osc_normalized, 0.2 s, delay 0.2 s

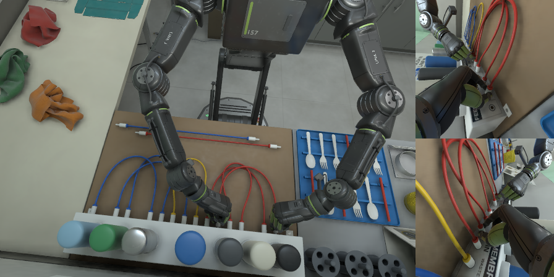R 671 -104 39, 61 8 -79, -14 99 -1, 0, tips 17 38 123, 15 61 127, 7 44 66, -9 40 59, -20 38 54. L 676 87 41, 61 -10 -79, 15 99 0, 0, tips 19 -37 123, 16 -59 126, 6 -46 63, -10 -43 56, -20 -38 54. Base. Camera 725 -156 810, -40 -1 -92, -9 100 3

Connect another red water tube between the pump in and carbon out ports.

[0.019, -0.001, 0.002, 0.000, 0.000, 0.000, 1.00, 0.000, 0.000, 0.000, 0.000, 0.000, 0.000, 0.000, 0.000, 0.000, 0.000, 0.000, 0.000, 0.000, 0.000, 0.000, 0.019, 0.004, -0.002, 0.000, 0.000, 0.000, 1.00, 0.000, 0.000, 0.000, 0.000, 0.000, 0.000, 0.000, 0.000, 0.000, 0.000, 0.000, 0.000, 0.000, 0.000, 0.000, 0.000, 0.000, 0.000]
